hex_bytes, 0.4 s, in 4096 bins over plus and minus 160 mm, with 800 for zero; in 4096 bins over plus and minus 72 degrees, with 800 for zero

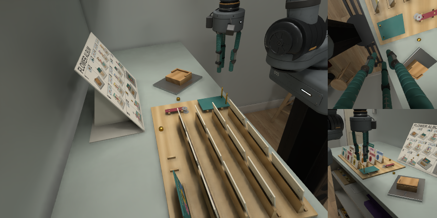R 201 329 714, 0 100 0, -84 0 -55, 36. Camera 461, -5 58 82, 100 9 0

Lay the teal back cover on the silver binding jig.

9829939147F98019A3CC9
